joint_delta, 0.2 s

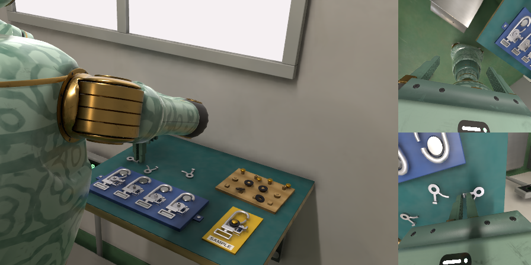R joints 75 19 -80 69 99 -102 -79, 561 -117 19, 0 0 -100, 34 94 0, 10. L joints 128 29 -113 135 126 -79 121, 318 99 199, 0 0 -100, 1 -100 0, 110. Torso joints 305. Camera -477 -493 629, 89 16 -42, 21 -98 6

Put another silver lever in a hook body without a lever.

R500499500496500501497490
